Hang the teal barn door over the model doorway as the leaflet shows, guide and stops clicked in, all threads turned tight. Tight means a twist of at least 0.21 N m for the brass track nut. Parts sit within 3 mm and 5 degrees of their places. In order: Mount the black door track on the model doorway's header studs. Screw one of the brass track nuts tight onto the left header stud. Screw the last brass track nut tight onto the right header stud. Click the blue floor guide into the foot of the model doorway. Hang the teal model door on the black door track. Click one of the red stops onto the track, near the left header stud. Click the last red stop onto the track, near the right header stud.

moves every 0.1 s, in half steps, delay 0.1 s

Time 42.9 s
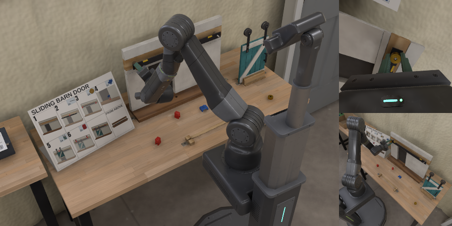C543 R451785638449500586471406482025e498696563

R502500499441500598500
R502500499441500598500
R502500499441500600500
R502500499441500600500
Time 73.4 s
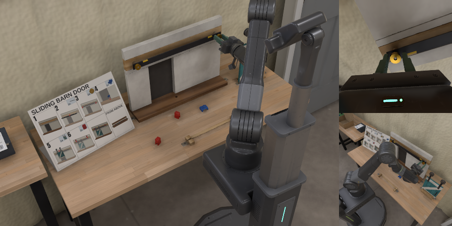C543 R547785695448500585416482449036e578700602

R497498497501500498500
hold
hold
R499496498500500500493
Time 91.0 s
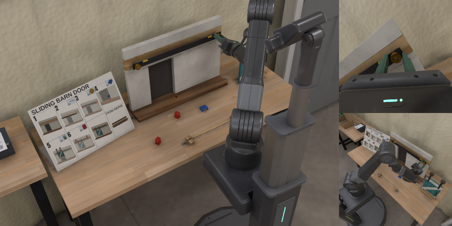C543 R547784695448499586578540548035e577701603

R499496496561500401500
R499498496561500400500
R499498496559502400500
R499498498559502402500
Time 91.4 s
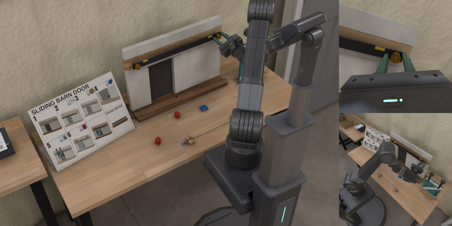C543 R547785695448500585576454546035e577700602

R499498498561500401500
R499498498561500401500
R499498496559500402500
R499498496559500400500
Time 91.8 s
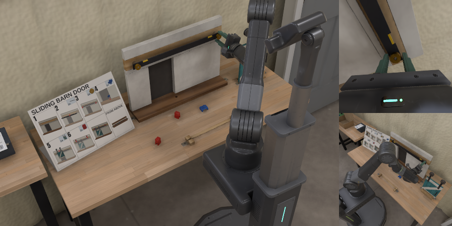C543 R547785696448499586518402510035e577701603

R499498496559500400500
R499498498559500402500
R498498499561500401500
R497498497561502400500
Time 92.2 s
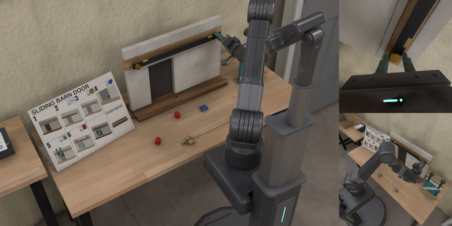C543 R547785695448500585447422467035e577701603

R499498496556502407484
R499496496535500443500
hold
R499498496501500498500
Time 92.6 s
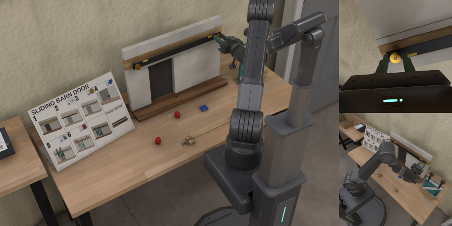C543 R547785695448499586415484449028e577701603

hold
hold
R499498496477500539500
R499498496452500579500
R499498496445500591500
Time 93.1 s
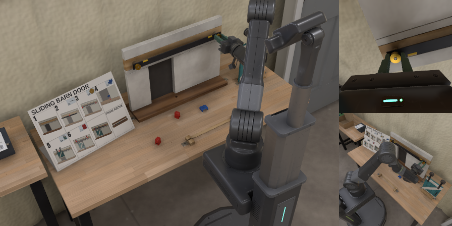C543 R547785695448499586418472450027e577701603

R497498497445498591500
R497498497445498591500
R497498497445500591500
R497498497446500593500
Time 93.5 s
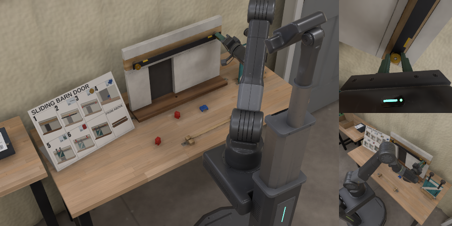C543 R547785696448500586462410477027e577700602

R497498497446498593500
R497496497445498591500
R499496496445500591500
R497496497446500593500
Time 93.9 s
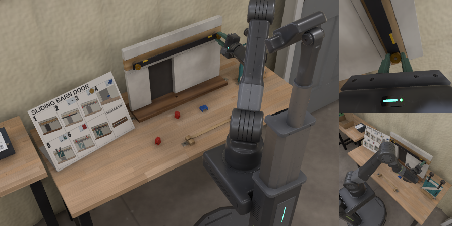C543 R547785696448500586530407518027e577700602

R497496497447500592500
R497496497447498590500
R497496497447498592500
R499496496446500593500
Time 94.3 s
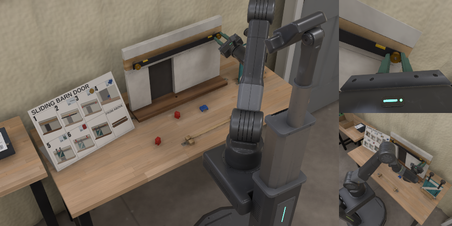C543 R547785696448500586579462548027e577700602

R499500498445500591500
R497500497445498591500
R497500497443498591500
R497500497445498591500
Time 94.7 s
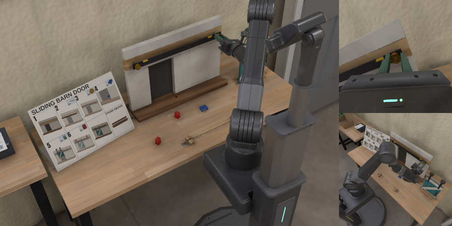C543 R547784696449499586578542547025e577701603

R497500497445498591500
R497498497445498591500
R497498497446498593500
R497498497446498593500
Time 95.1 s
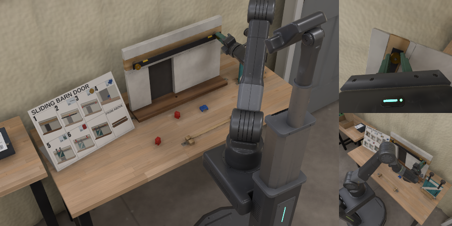C543 R547784696449500586526595516025e577700603

R497498495446498593500
R495496497446498593500
R497496497448498586500
R499498498467500554500
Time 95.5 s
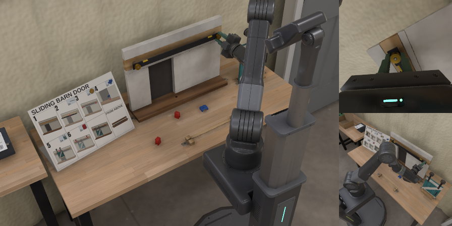C543 R547785696449500586459588476027e577701603

R499498498489500521500
hold
hold
R499498498500500500510
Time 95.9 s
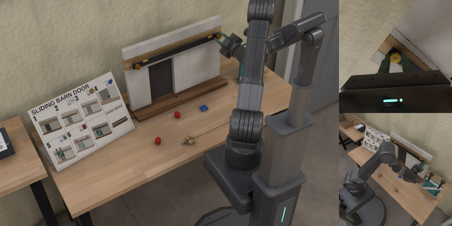C543 R547784696448499586439571464027e577701603

R499498498500500500508
hold
hold
R499498496503500495500
R497498497521500463500
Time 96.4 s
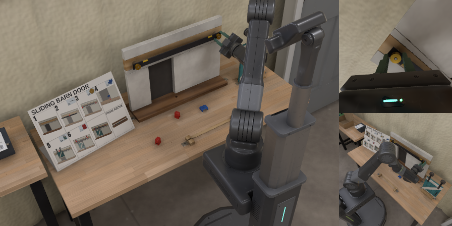C543 R547784696448499586440571464035e577701603

R497498497543500429500
R499498496552500414500
R499498498552500414500
R499496498552500414500
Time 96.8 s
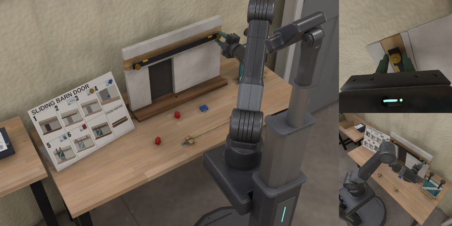C543 R547785696448500585486599492035e577701603

R499498496554502412500
R499498496554502412500
R499498496549500419500
R499498498531500451500
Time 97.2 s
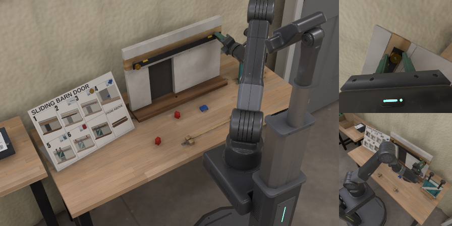C543 R547785696449500586549582530035e577700602

R499498498510500483500
hold
R497496497500500500484
hold
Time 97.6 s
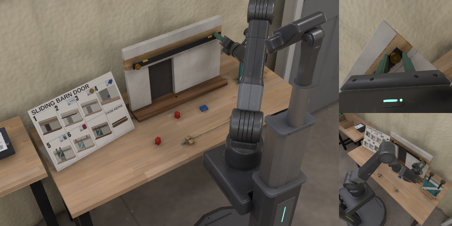C543 R547784696448500586561570537035e577700602

R499498496
hold
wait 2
R499498496485500529500
R499498496472500551500
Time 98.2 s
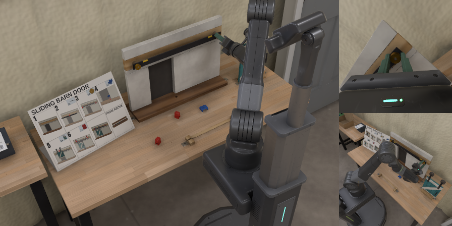C543 R547785696449500586561571536027e577700602

R499498496480498536500
hold
R499496496500500500500
hold
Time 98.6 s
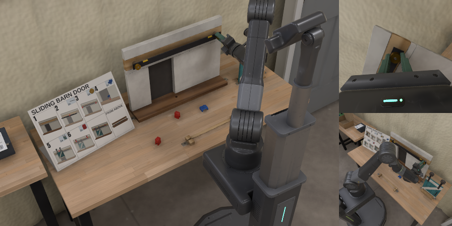C543 R547785696448499586541588526026e577701603

R499496496497500505500
R499496496484500527500
R499498496472500544500
R499498496479500537504
hold
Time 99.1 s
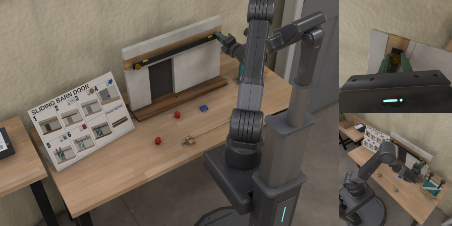C543 R547785696448500586526595516027e577700603

hold
hold
hold
hold
R497498497499500502510
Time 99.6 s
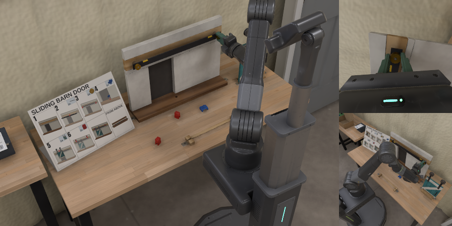C543 R547785696449500586520597512027e577701603

R498498499
R498498499
hold
hold
R510502475503496495500
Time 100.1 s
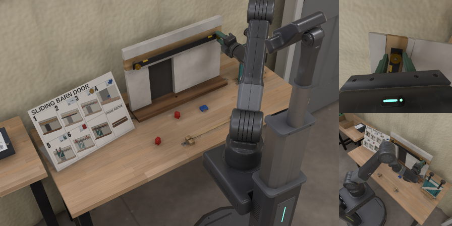C543 R547785696449500586519598512037e577701603

R517510452503492489509
R507526449506486476500
R491544457511476464500
R482554461516468457500
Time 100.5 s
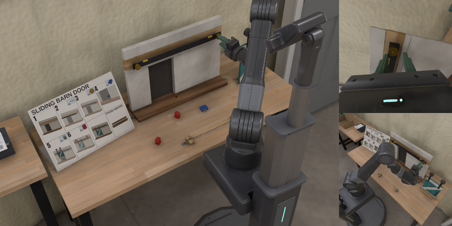C543 R549788688444503583528595516037e580700601

R479556460517464452500
R479558458519462454500
R479558460521460455500
R479558460522458457500
